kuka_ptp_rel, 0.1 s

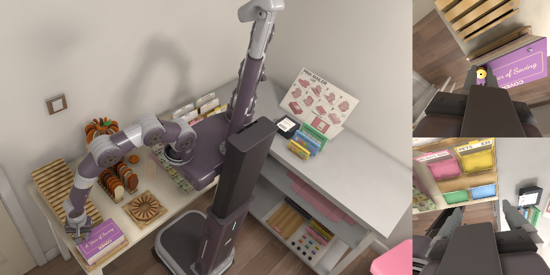R joints 58 -2 28 120 0 34 -59, 206 -421 371, 0 0 -100, 1 -100 0, 94. L joints 81 57 30 69 0 24 -118, 129 616 114, 0 0 -100, -60 -80 0, 22. Torso joints 891. Base. Camera -582 822 1434, 44 -55 -71, -68 -72 13

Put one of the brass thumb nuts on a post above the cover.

L: PTP_REL {A1 0.02, A2 0.05, A3 -0.02, A4 -0.06, A5 0.09, A6 0.07, A7 -11.82}
L: GRIP(0.0)
